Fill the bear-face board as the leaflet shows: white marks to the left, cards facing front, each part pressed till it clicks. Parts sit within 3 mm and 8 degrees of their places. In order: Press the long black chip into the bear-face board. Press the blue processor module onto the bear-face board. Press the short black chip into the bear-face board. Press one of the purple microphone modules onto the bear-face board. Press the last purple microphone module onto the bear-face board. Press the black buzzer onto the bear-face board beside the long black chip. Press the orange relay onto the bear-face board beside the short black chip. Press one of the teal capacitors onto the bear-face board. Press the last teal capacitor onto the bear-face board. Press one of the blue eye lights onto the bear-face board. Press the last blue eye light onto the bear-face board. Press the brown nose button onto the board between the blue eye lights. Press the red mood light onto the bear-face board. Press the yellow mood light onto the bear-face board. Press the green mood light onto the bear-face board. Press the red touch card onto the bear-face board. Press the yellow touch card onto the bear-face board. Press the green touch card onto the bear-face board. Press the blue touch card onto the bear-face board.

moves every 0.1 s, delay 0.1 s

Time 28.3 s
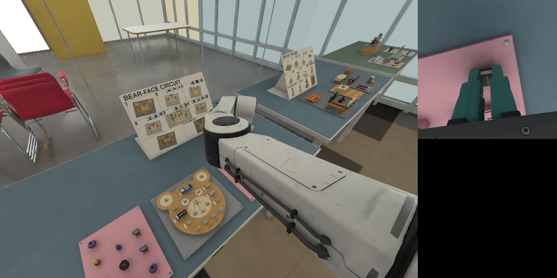C542 R536640391500600500581500558014e510558316

R499487498500499500500e493490499
R495479490500492500500e482485494
R489475480500484500500
R481477468500474500500
R476482458500466500500
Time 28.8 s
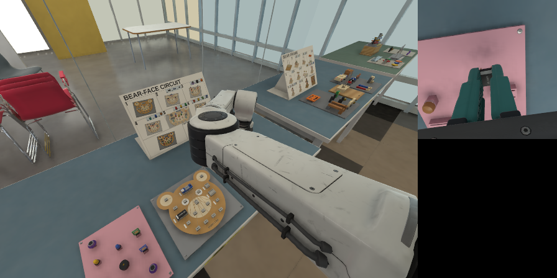C542 R531630383500600501567500574014e499552310

R473487452499462500500e457494460
R473491451499461499500e461496458
R473495452499461499500e465499456
R473497452499461500500e469501454
R472499451499461500500e473503453
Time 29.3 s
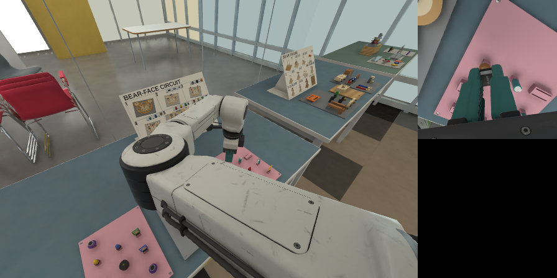C542 R517626358500600501503499600014e479550287

R473502452499461500500e476505450
R474505454500463500500e480505451
R477507458500466500500
R481511466499473500500
R486513476499480499500
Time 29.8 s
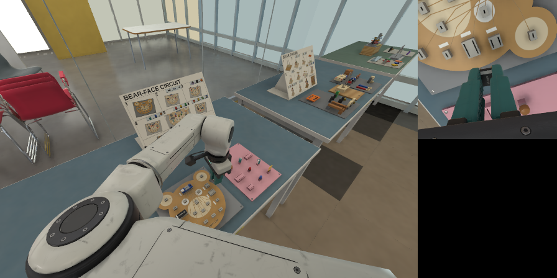C542 R505629335500600501444499583014e470554263

R492513486500489500500
R497511494500496500500
R500507499
R500502501
hold
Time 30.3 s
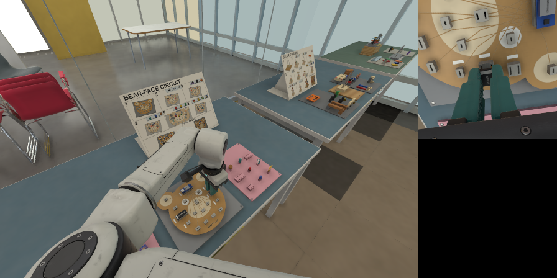C542 R503634332500600500436500577014e470557258

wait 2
R500500500
R500501500
R500503500
R500504500
R500505500
R500506500
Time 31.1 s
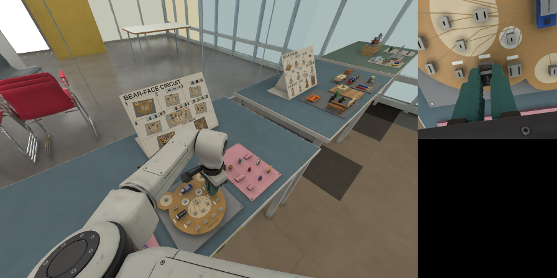C542 R503635332500600500436500577014e470558258

R500507500
R500509500
hold
R500509500
hold
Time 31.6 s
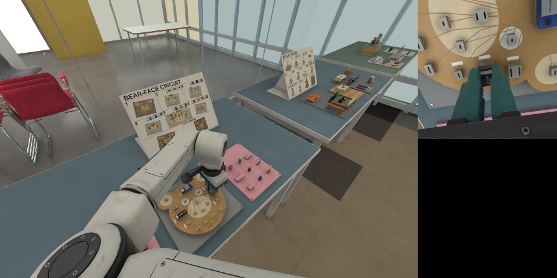C542 R503635332501600500436500577014e470558258

hold
R500503500
R500499500
R500496500
R500495501
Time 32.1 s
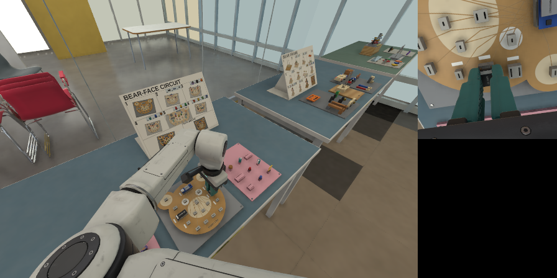C542 R503635332500600500436500577014e470558258

R500496501
R500498500
hold
hold
hold
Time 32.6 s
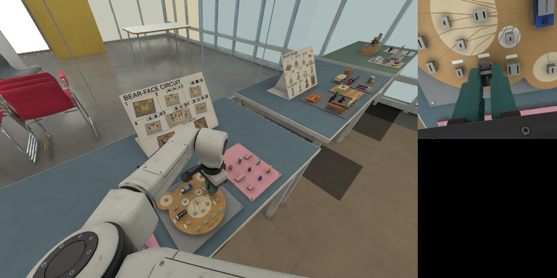C542 R503634332500600500436500577014e470557258

R500500500499499502500
R500501499498499503500
R500503499498500502500
R500505500e501499505
R501505500
R500506500
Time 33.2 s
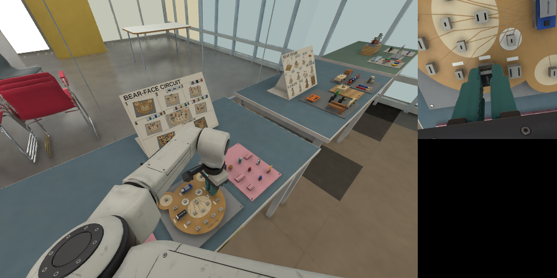C542 R503635332498600498436500577014e470557261

R500507500
R500508500
R500507500
hold
hold
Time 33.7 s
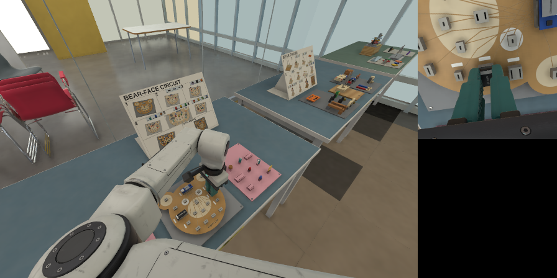C542 R503636332498600498436500577014e470557261

hold
R500502500500500500510
R500500500500500500508
R500499500
hold
hold
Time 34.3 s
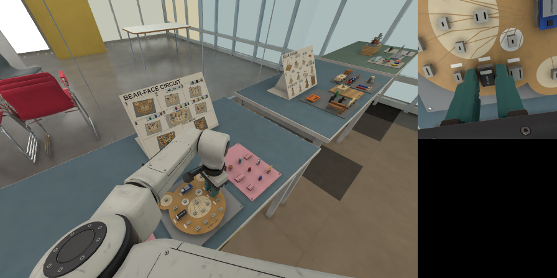C542 R503636332497600498436500577023e470557261

hold
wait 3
R500494500500500500507
R497487499
R486481494
R474479487
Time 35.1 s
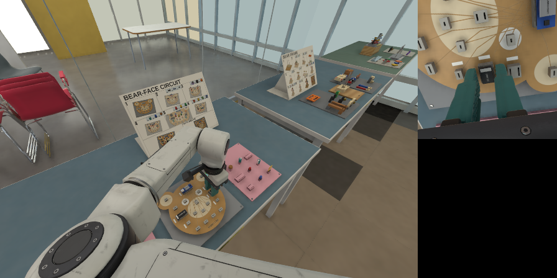C542 R502633331498600498436500577028e469555259

R462482482e490483469
R454486479e491484464
R450490477e494488464
R449492476501500499500e496489464
R449494476
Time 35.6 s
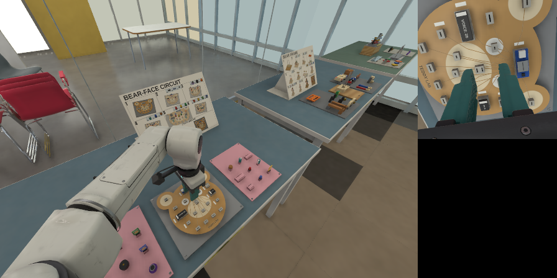C542 R480625321498600498436500577029e466548241

R448496476
R449498476
R448499476
R448500476e501496483
R449501476501500500500e501497486
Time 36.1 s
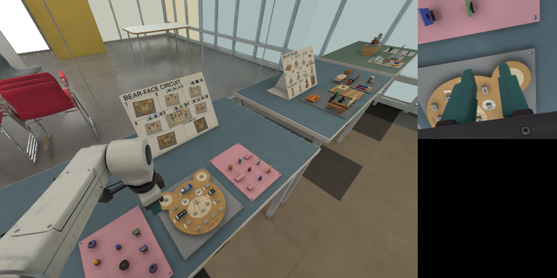C542 R453624308499600499436500577029e466546228

R449503476e501501491
R449504476e501503495
R449506476500500500500e501505500
R451509477e501507504
R459512481500500500500e500508509
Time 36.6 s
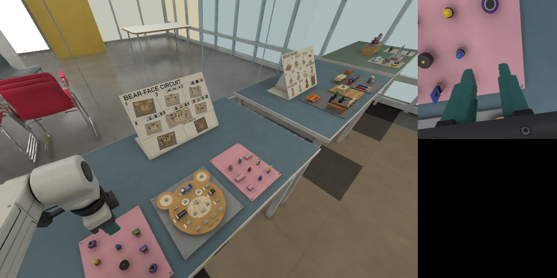C542 R426626295500600500436500577029e467548226

R468514485
R481514491
R492512497
R498506500
R500502500500500500500
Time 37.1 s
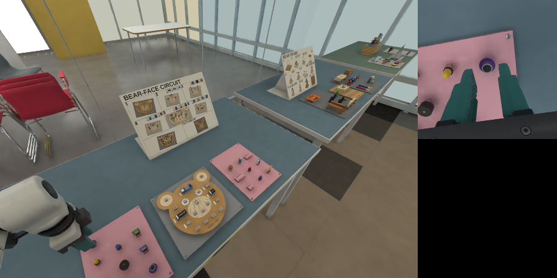C542 R414633289500600500436500577029e467552230

hold
hold
R500506500
R500511500
R501512500
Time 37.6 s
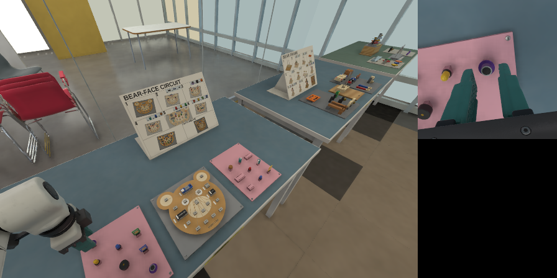C542 R414635289500600500436500577029e467553231

R500508500
R500505500
hold
hold
R500499500500500500471
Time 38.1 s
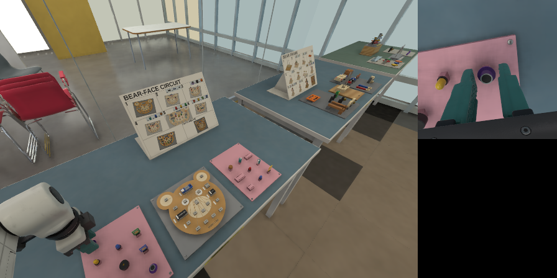C542 R414638289500600500436500577029e468555231

hold
hold
hold
hold
R500500500
hold
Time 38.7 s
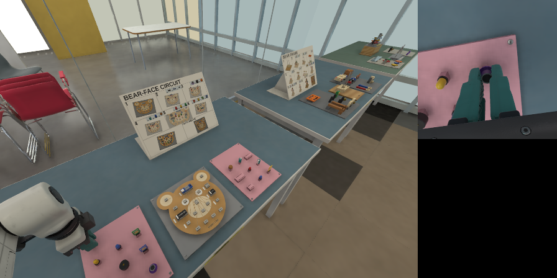C542 R414638289500600500436500577012e468555231

hold
R500496500
R500492500
R501485501
R504480503
R514479509e497485494
R526481518
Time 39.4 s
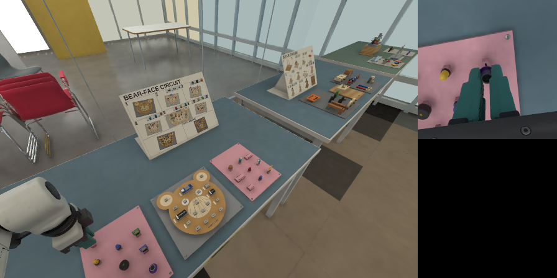C542 R415631290500600500436500577012e467550229

R536486526
R542490530
R545493532e498495509
R545496532e498495512
R544499532e499500515
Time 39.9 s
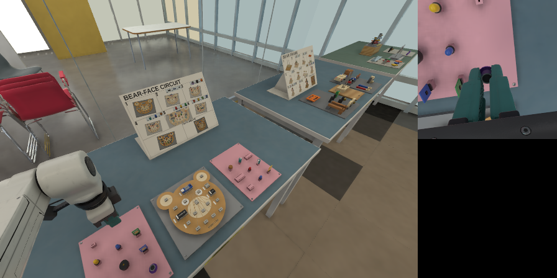C542 R435625305500600500436500577012e466547231

R545501532e499502520
R544504531e500504522
R541507529e501506523
R533510524e502508520
R524512517e502508516
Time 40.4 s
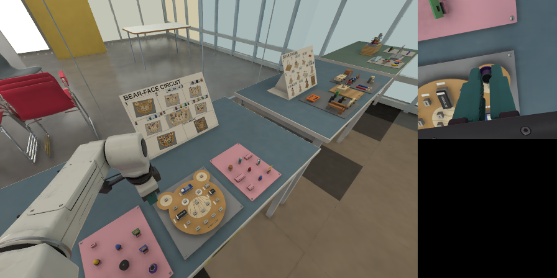C542 R458627321500600500436500577012e466549243

R513513509
R505511503
R500506500
R500502500
hold
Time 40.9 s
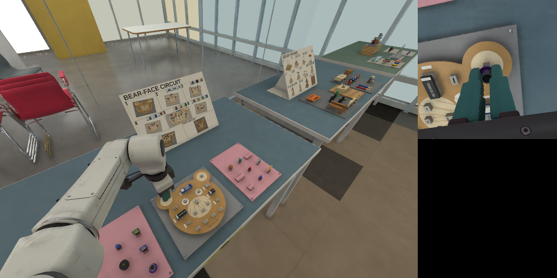C542 R462632324500600500436500577012e467552245

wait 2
R500500500
R500501500
R500503500
R500504500
R500505500
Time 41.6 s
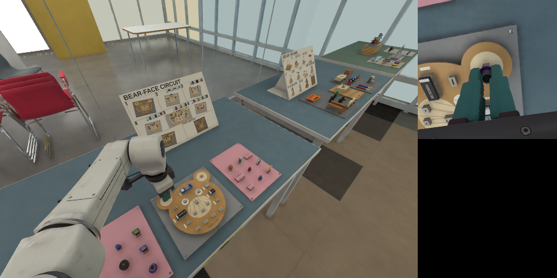C542 R462633324500600500436500577012e467552245

R500506500
R500507500
R500508500
hold
hold
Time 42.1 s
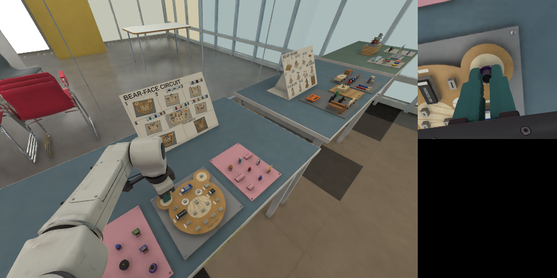C542 R462635324500600500436500577012e467553246

hold
R500501500500500500510
R500500500500500500508
R500499500
hold
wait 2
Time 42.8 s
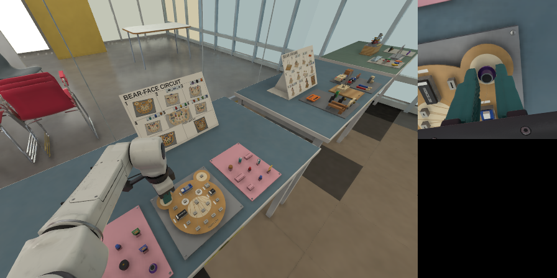C542 R462635324500600500436500577020e467553245

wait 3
R500494500500500500509
R500488498
R500484490
R500485478
R500487462e498488462
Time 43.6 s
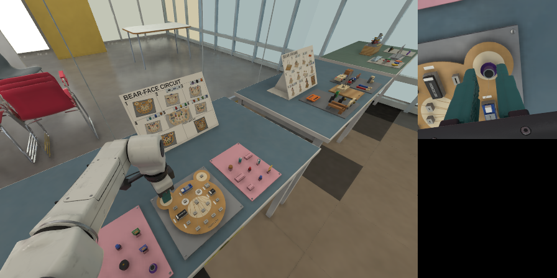C542 R462630322500600500436500577029e466550240

R501490451e501489450
R501495445500500500500e505492445
R501499443e508492446
R500501443
R501504445
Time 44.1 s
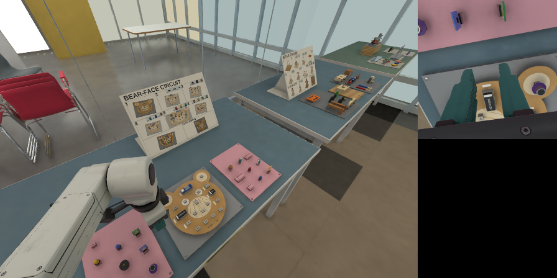C542 R463627295500600500436500577029e470546213

R501508452
R501510462
R500511478
R500511490
R500507497
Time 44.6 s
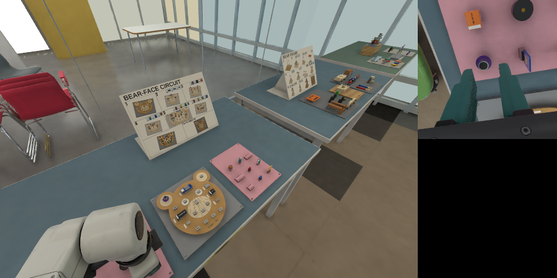C542 R463632276500600500436500577029e476547198

hold
hold
R500506500
R500511500
R501512500
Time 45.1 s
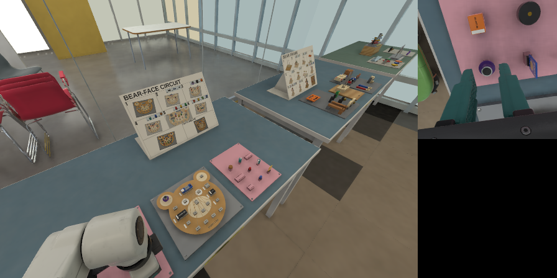C542 R463635275500600500436500577029e476549199

R500509500
hold
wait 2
R500500500500500500471
hold
hold
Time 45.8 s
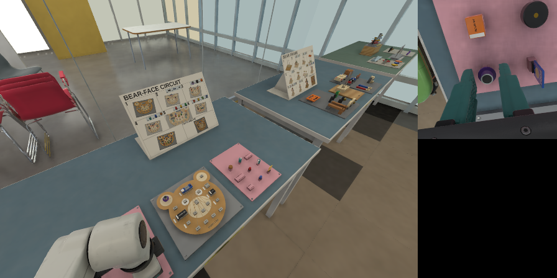C542 R463638275500600500436500577029e476551199

hold
hold
hold
hold
hold
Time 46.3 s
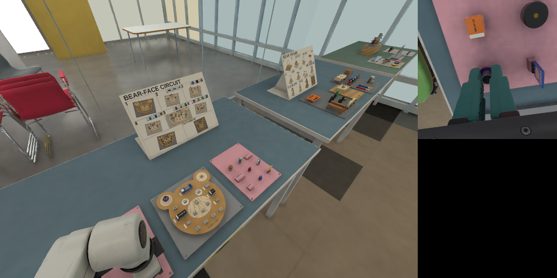C542 R463638275500600500436500577012e476551199

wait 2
R500496500
R500491500
R501485501
R502481504e497488500
R506479515e492487510
R512481528e488491522
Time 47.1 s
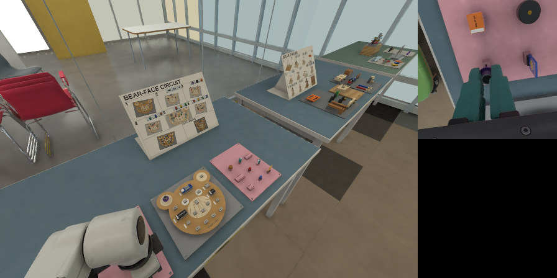C542 R464631276500600500436500577012e475546200

R516484539e486498532
R519488545e485500541
R520492549e486503546
R520494550e488503549
R520496550e491503550
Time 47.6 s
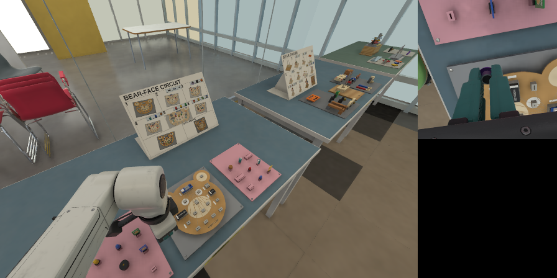C542 R473625299500600500436500577012e467546222

R521497549
R521499549
R521501550
R520502550
R520503549e507505551
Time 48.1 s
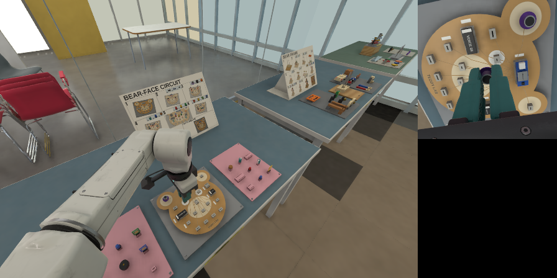C542 R483624325500600499436501577012e466550249

R520506547e510505550
R519509545e512506545
R515512536
R511514526
R506513514
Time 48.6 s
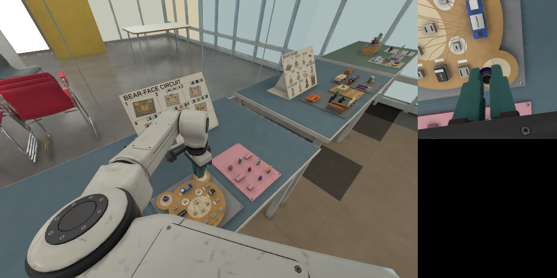C542 R492629347500600499436501577012e472553271

R502511505
R500506500
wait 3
R500500500
hold
R500501500
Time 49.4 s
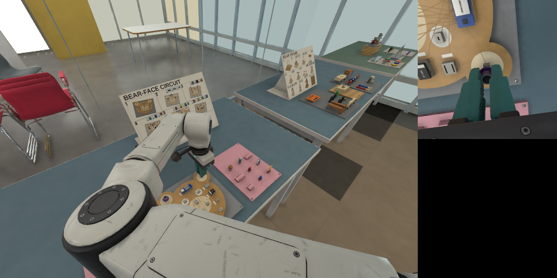C542 R493633350500600500436500577012e473555272

R500502500
R500503500
R500504500
R500505500
R500506500
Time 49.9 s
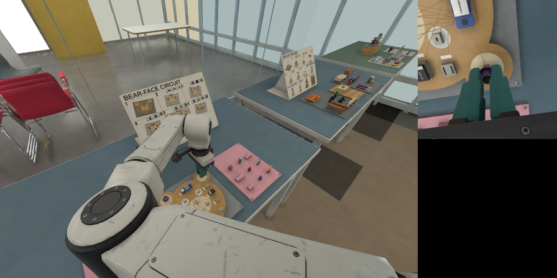C542 R493634350500600500436500577012e473556272

R500508500
R500508500
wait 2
R500501500500500500510
R500500500500500500508
R500499500
hold
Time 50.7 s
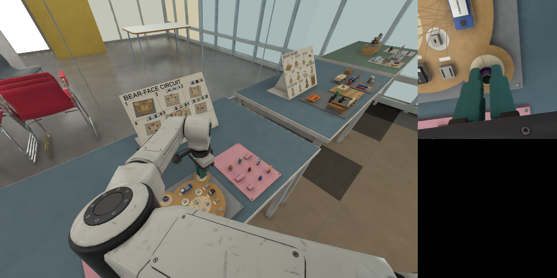C542 R493635350500600500436500577012e474557272

hold
hold
hold
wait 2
R500495500
R499489499500500500517
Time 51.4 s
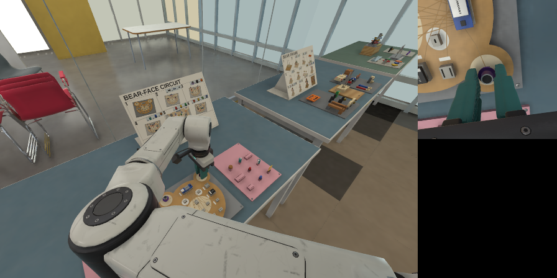C542 R493635350500600500436500577020e474557272

R495484493e493487491
R490483485
R482484474
R476487464
R471490458
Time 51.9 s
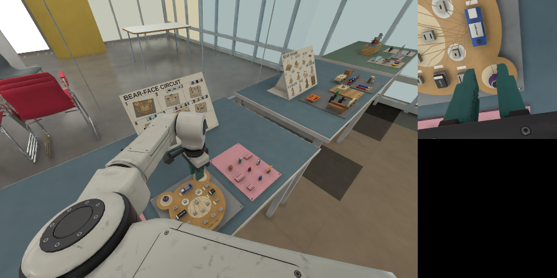C542 R486627340500600500436500577034e469551261

R470493457500500500500e490492453
R470495457e493492454
R470497456e496493454
R470499456e499496454
R469499456e501495456
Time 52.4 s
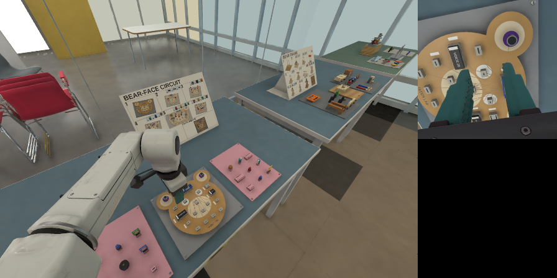C542 R470625316500600500436500577037e466548236

R469500456e503495457
R469501456e505495459
R470503456e507497461
R470505456e509498462
R471507457e510501466
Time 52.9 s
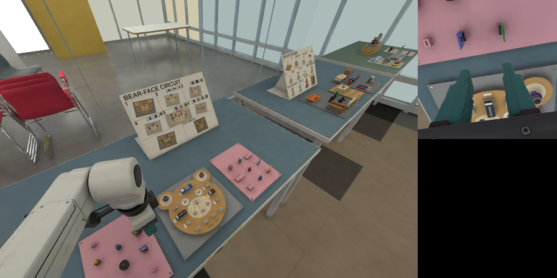C542 R454626293500600500436500577037e469546214

R472508459e510501471
R476511466e509503477
R482513474e507505485
R490513485e504506493
R495510494
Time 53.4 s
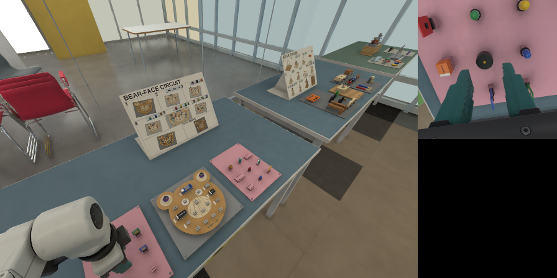C542 R444632277500600500436500577037e473548204

R499506499
R500502500
hold
hold
hold
R501506500
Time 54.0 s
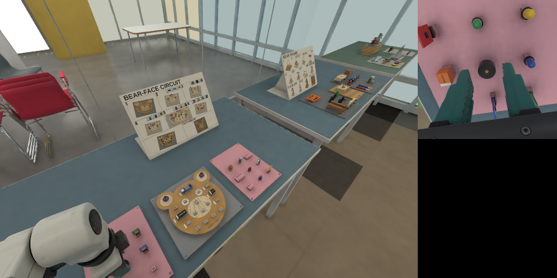C542 R443633277500600500436500577037e474549204

R501511500
R501512500
R500508500
R500504500
R500501500
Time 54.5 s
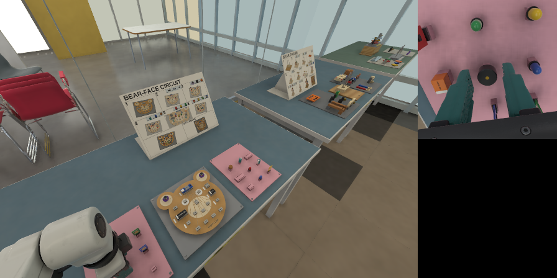C542 R443638277500600500436500577037e474552205

hold
R500500500500500500463
hold
R500499500
hold
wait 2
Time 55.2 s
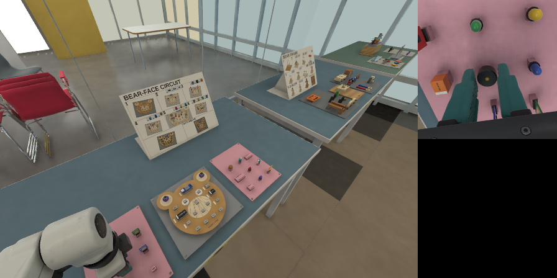C542 R443638277500600500436500577022e474552205

hold
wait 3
R500496500
R500492500
R501485501
R503480504
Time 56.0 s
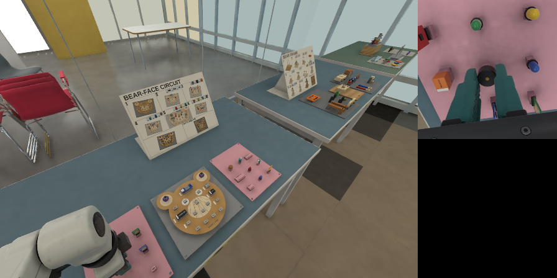C542 R443635277500600500436500577021e474551204

R511479514e495487505
R520482527e492490515
R527487537e490494524
R531491542e490499530
R533496544e490501536
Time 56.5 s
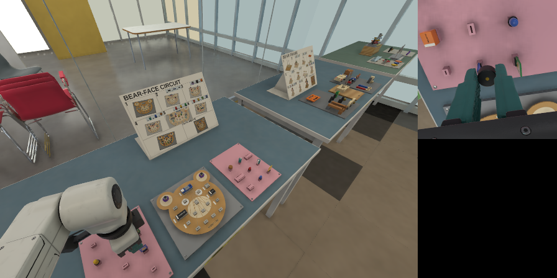C542 R454627291500600500436500577021e470547213

R533499545
R532502544
R530505541
R525509534
R518512524
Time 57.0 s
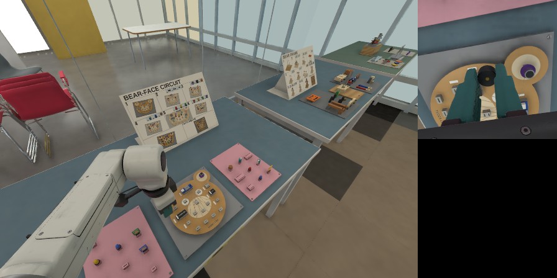C542 R469628313500600500436500577021e467551233

R509512513e501507514
R504511505e501505506
R501506501e500501501
hold
hold
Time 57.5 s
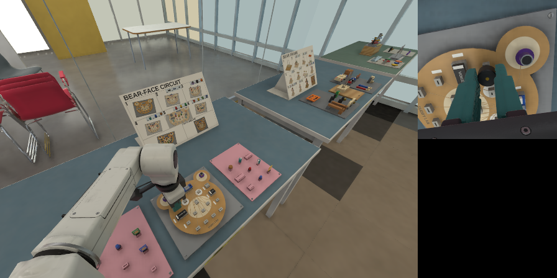C542 R472633317500600500436500577021e467552237

hold
R500501499
hold
R501503500
R501504500
R500505500
